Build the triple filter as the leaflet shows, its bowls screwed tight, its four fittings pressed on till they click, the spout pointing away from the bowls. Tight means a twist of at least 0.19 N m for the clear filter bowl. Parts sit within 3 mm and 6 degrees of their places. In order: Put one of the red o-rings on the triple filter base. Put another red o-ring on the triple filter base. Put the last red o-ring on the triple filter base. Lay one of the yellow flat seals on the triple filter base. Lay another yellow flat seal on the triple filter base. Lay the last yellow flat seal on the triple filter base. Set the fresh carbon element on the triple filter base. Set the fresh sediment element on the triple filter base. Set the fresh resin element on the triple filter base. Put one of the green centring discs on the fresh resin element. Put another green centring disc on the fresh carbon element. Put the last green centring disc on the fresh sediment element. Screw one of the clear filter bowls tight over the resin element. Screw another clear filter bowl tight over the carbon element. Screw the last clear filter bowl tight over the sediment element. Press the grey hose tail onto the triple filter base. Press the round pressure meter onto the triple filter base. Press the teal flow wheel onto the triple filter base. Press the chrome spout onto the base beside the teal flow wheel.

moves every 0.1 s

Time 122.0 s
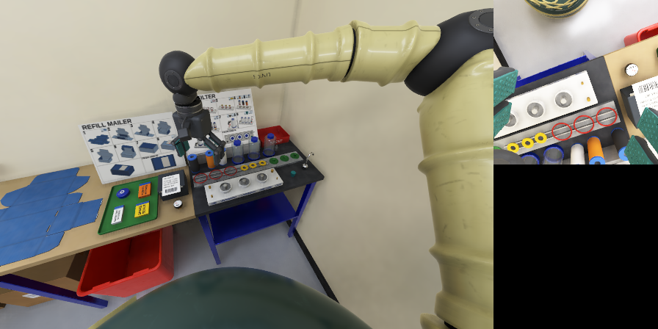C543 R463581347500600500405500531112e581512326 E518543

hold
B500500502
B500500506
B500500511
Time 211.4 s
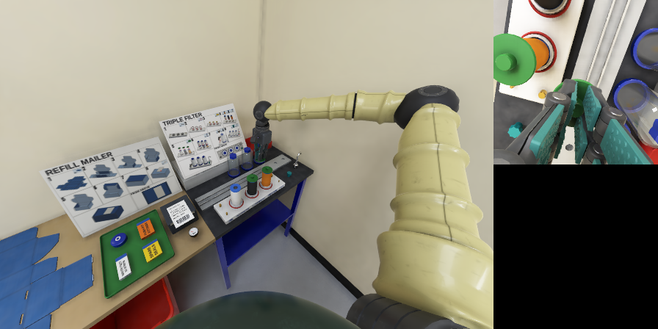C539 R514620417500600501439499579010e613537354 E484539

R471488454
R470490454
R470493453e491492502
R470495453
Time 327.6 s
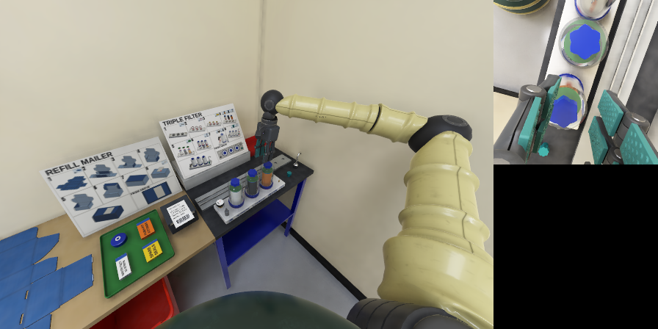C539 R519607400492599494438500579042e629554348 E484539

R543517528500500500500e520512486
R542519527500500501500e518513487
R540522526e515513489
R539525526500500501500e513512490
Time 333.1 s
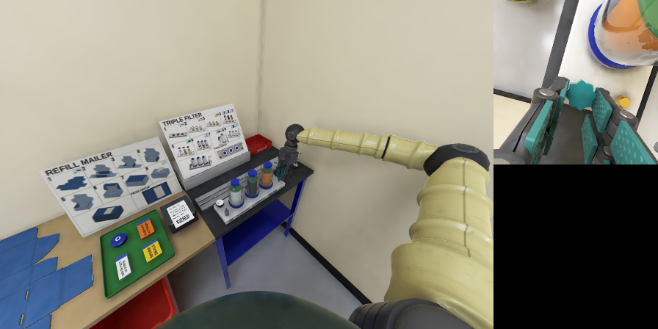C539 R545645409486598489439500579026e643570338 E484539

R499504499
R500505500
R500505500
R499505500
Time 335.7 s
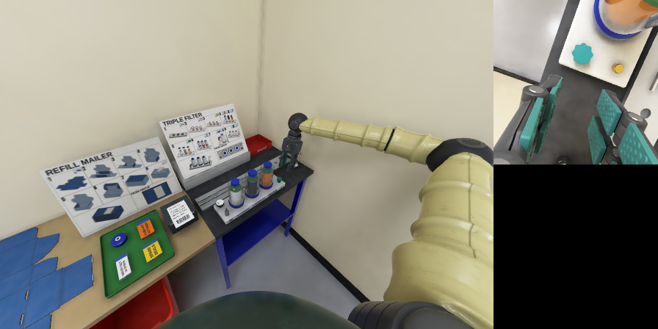C539 R552633419493600494432499573041e642566338 E484539

R527482534503495496497
R528487536504495495500
R529491538504495495500e493500507
R529495539504494496500
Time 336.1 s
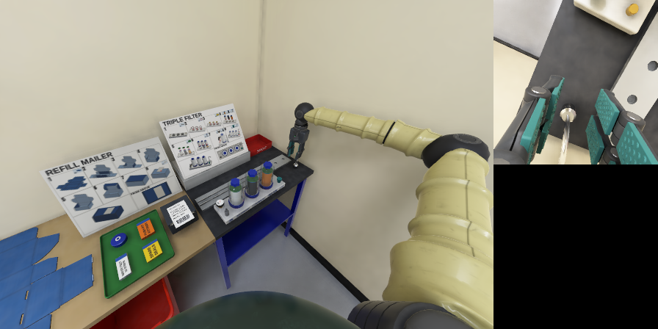C539 R565627435499600499427500568036e640564340 E484539

R529499537505494496500
R524500531506495495500
R518500523505495496500
R510501514504495497500
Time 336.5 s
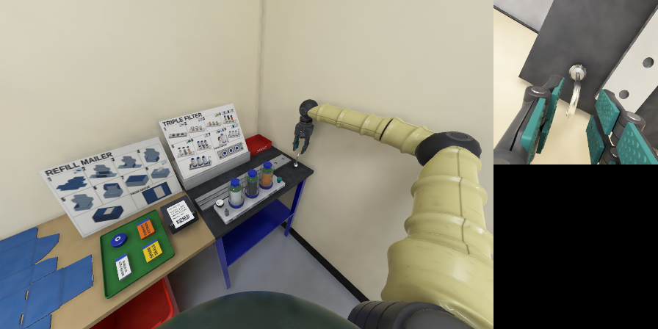C539 R575627448504600505421500562036e637563343 E484539

R505501507504496497500
hold
hold
R499515500500502500500
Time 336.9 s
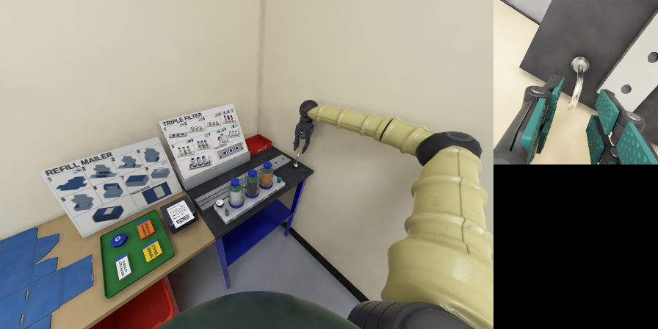C539 R576628449506599508420500560036e637563343 E484539

R500530500500504500500
R500532500
R500525499
R499513499
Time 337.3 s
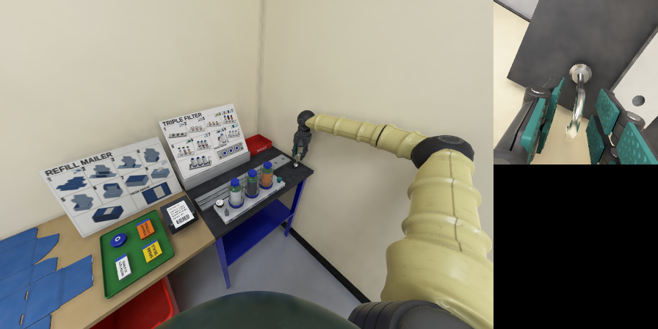C539 R576641449506600508422500562036e636567343 E484539

hold
hold
R499499499500500500464
hold
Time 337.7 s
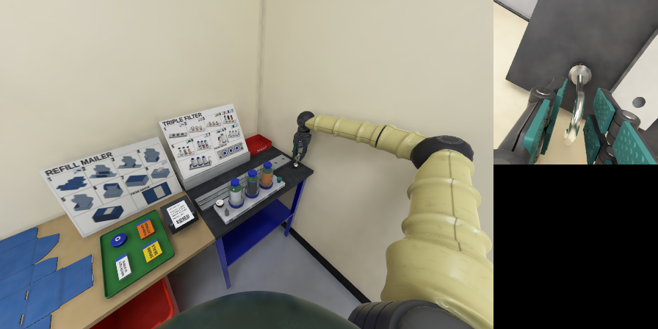C539 R576641449506600508422500562020e636567343 E484539

hold
hold
hold
hold
R490488493500503500500
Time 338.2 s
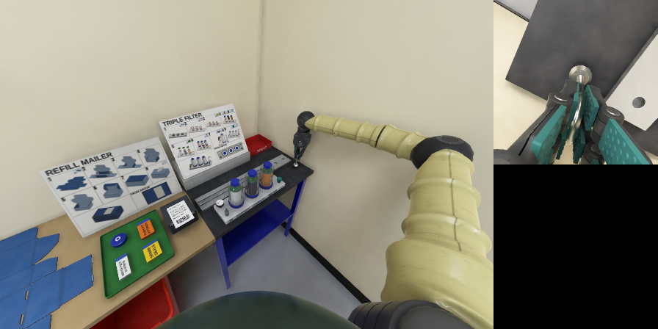C539 R575641448506600508422500563007e636567343 E484539

R480478485500506500500
R469475478500506499500e500494499
R461480472500505500500
R458485470500505500500
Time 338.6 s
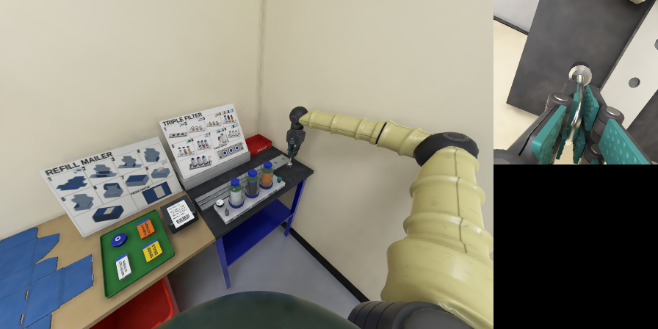C539 R561631438507599508428499569007e637564343 E484539

R457487470499505500500
R457489469499505500500
R457492470499505500500
R461495473499505500500e489498509
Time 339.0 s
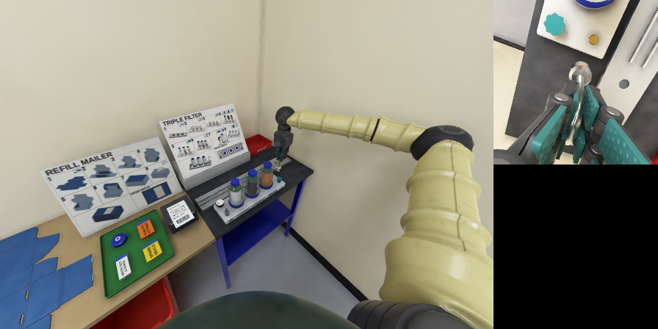C539 R543627425508599507434500575007e633560346 E484539

R469498478499505500500
R480501486499504501500
R490502493500503501500
R496501497500502500500
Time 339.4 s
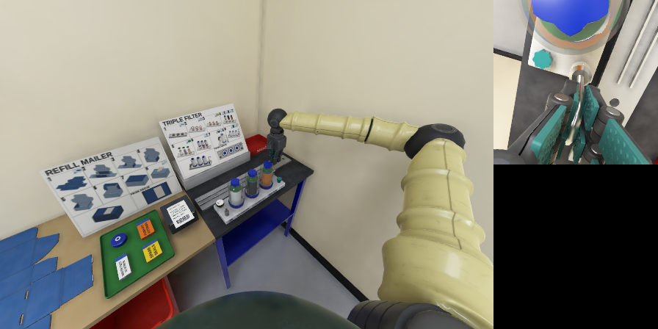C539 R535628420508599507438500579007e630560348 E484539

R499500499
hold
hold
hold
R499502500
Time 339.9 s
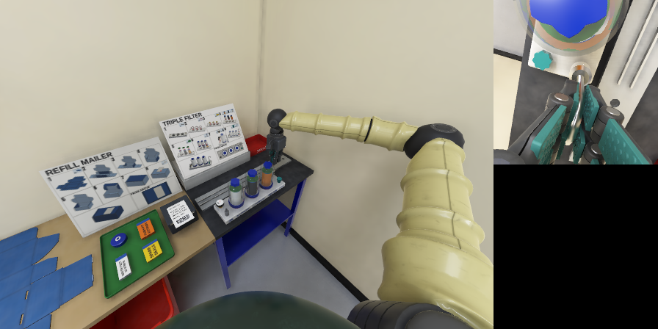C539 R535628420508599506438500579007e630560348 E484539

R499504499
R500505499
R500504499
R499504499
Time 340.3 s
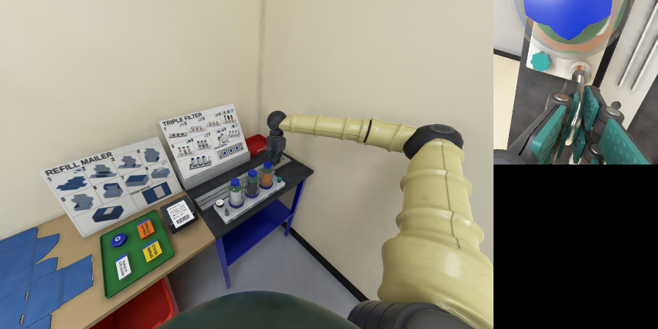C539 R535630420508599506438500579007e630561348 E484539

R499505499
R500505500
R500505500
R499505499
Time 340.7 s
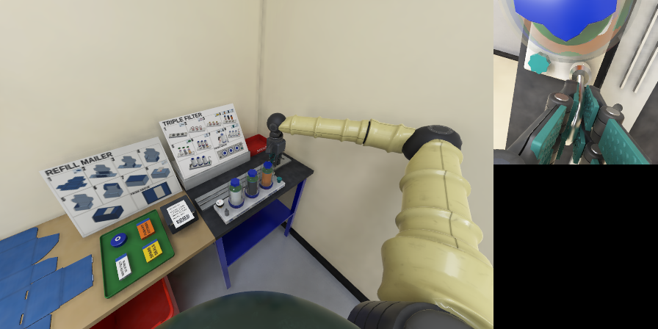C539 R535633420508599506438500579007e630562349 E484539

R499505499
R499504500
R499505500
R499506499
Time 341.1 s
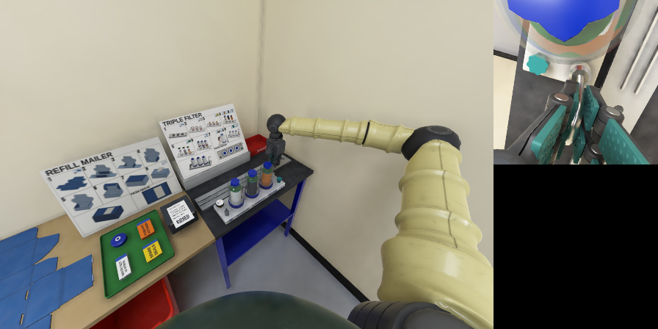C539 R535634420508599506438500579007e629562349 E484539

R499500500500500500500
hold
R499500499
hold
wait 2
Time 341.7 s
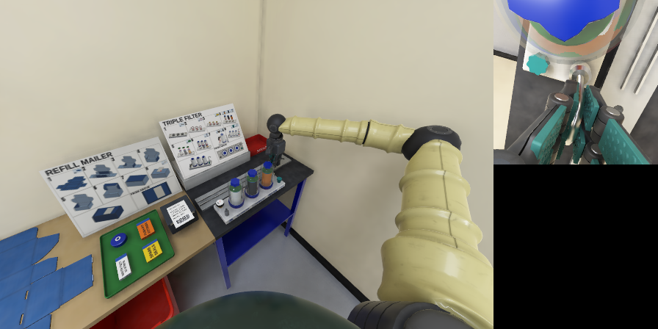C539 R535634420508600506438500579007e630562349 E484539

R499500499500500500523
hold
hold
hold
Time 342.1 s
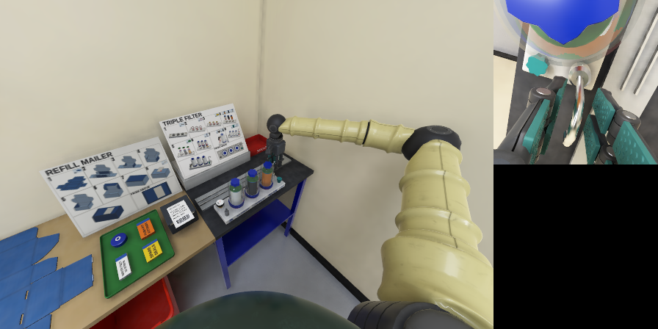C539 R535634420508600506438500579030e630562349 E484539

hold
R500489499
R502472498500500501500
R505458495499500502500
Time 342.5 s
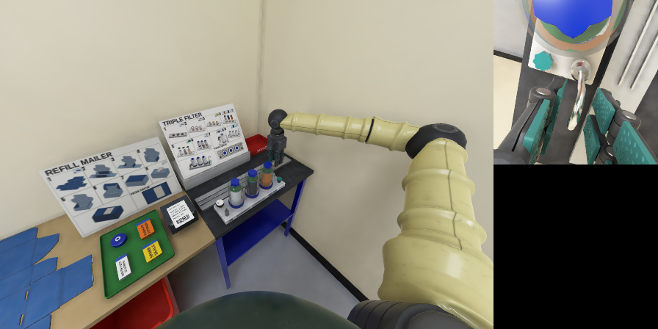C539 R536626419507600506438500579030e630560348 E484539

R509451492498500502540
R511453492498500502500
R511460493498500502500e510493490
R509473494498501502500
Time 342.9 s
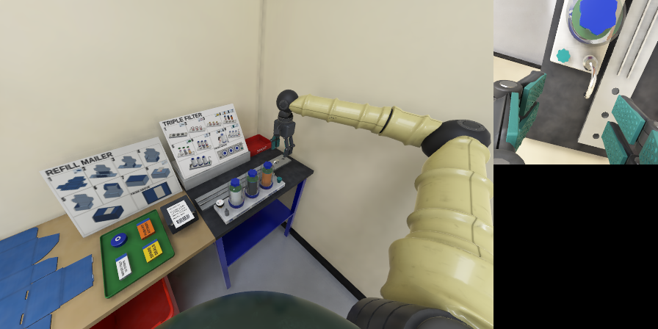C539 R541607416503600504438499579070e635555343 E484539

R505486496
R501494498499500500500
hold
hold
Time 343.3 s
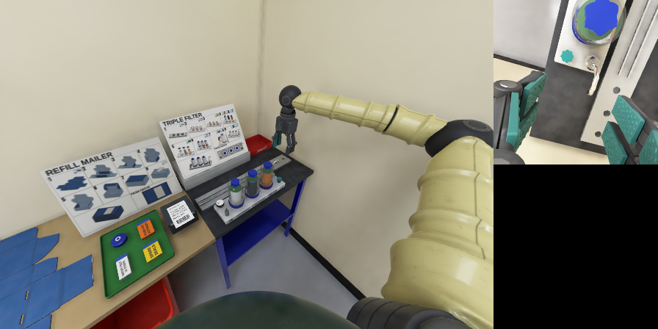C539 R542605415503600502439500579070e636554342 E484539

hold
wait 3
R500500500
hold
hold
